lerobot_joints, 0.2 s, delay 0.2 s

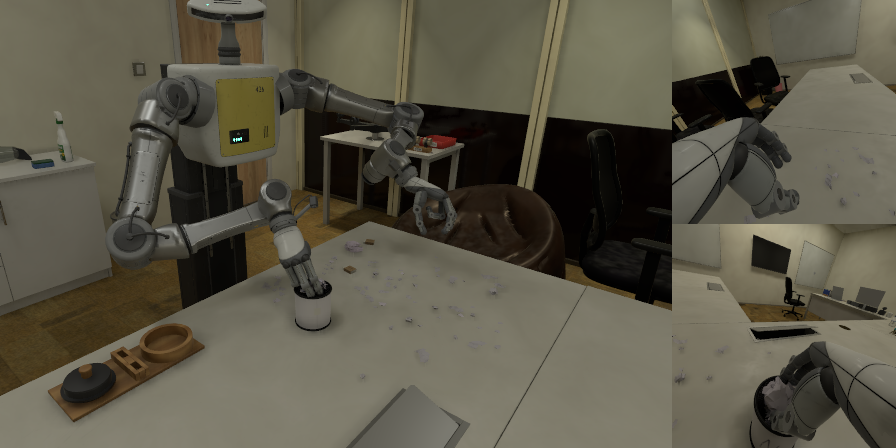R joints 22 39 -53 124 -6 -97 115, 562 -203 846, 33 21 -92, 68 -73 8, 32, tips 15 27 134, 26 77 135, 7 74 134, -11 44 71. L joints 63 49 -82 113 20 -78 135, 692 130 922, 31 -31 -90, -81 -59 -8, 38, tips 14 -23 134, 26 -78 135, 7 -78 135, -11 -44 71. Torso joints 731. Base. Camera 1160 -887 1365, -57 73 -37, 78 62 2
{"right_j1.pos": 21.6, "right_j2.pos": 39.2, "right_j3.pos": -52.9, "right_j4.pos": 124.3, "right_j5.pos": -6.0, "right_j6.pos": -97.3, "right_j7.pos": 114.7, "right_grip.pos": 31, "right_thumb_x.pos": 14.8, "right_thumb_y.pos": 27.3, "right_thumb_z.pos": 133.9, "right_index_x.pos": 25.9, "right_index_y.pos": 76.9, "right_index_z.pos": 135.2, "right_middle_x.pos": 6.9, "right_middle_y.pos": 73.6, "right_middle_z.pos": 134.0, "right_ring_x.pos": -11.0, "right_ring_y.pos": 43.6, "right_ring_z.pos": 71.1, "left_j1.pos": 62.8, "left_j2.pos": 49.2, "left_j3.pos": -82.3, "left_j4.pos": 113.2, "left_j5.pos": 20.0, "left_j6.pos": -78.2, "left_j7.pos": 134.6, "left_grip.pos": 37, "left_thumb_x.pos": 14.1, "left_thumb_y.pos": -23.4, "left_thumb_z.pos": 134.3, "left_index_x.pos": 25.6, "left_index_y.pos": -77.9, "left_index_z.pos": 135.1, "left_middle_x.pos": 7.0, "left_middle_y.pos": -78.2, "left_middle_z.pos": 135.2, "left_ring_x.pos": -11.0, "left_ring_y.pos": -43.8, "left_ring_z.pos": 71.1, "t1.pos": 730.9, "forward.pos": 0.0, "left.pos": 0.0, "turn_left.pos": 0.0}

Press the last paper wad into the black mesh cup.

{"right_j1.pos": 24.3, "right_j2.pos": 39.5, "right_j3.pos": -50.4, "right_j4.pos": 129.0, "right_j5.pos": -2.2, "right_j6.pos": -103.2, "right_j7.pos": 112.9, "right_grip.pos": 35, "right_thumb_x.pos": 14.1, "right_thumb_y.pos": 24.3, "right_thumb_z.pos": 134.1, "right_index_x.pos": 25.9, "right_index_y.pos": 75.9, "right_index_z.pos": 135.2, "right_middle_x.pos": 6.3, "right_middle_y.pos": 76.6, "right_middle_z.pos": 135.2, "right_ring_x.pos": -11.0, "right_ring_y.pos": 43.6, "right_ring_z.pos": 71.2, "left_j1.pos": 62.9, "left_j2.pos": 49.3, "left_j3.pos": -82.2, "left_j4.pos": 113.3, "left_j5.pos": 20.1, "left_j6.pos": -78.4, "left_j7.pos": 134.6, "left_grip.pos": 37, "left_thumb_x.pos": 13.8, "left_thumb_y.pos": -23.5, "left_thumb_z.pos": 134.3, "left_index_x.pos": 25.6, "left_index_y.pos": -77.4, "left_index_z.pos": 135.1, "left_middle_x.pos": 7.1, "left_middle_y.pos": -79.0, "left_middle_z.pos": 135.1, "left_ring_x.pos": -11.0, "left_ring_y.pos": -43.8, "left_ring_z.pos": 71.2, "t1.pos": 730.2, "forward.pos": 0.0, "left.pos": 0.0, "turn_left.pos": 0.0}
